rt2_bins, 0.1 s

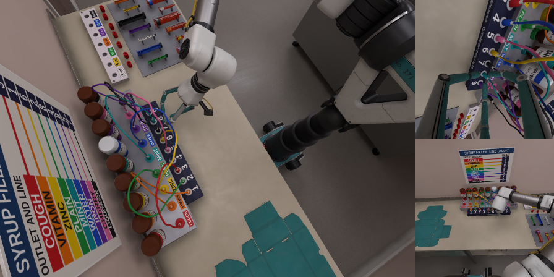R 589 -299 115, 56 -12 -82, 80 -19 57, 26, tips 0 -19 199, 17 10 200, -17 10 199. Base. Camera 624 -16 784, -18 -20 -96, -88 48 7

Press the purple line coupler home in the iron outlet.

0 115 131 130 128 128 128 204 128 124 128 131 130 128 125 130 128 128 128 128
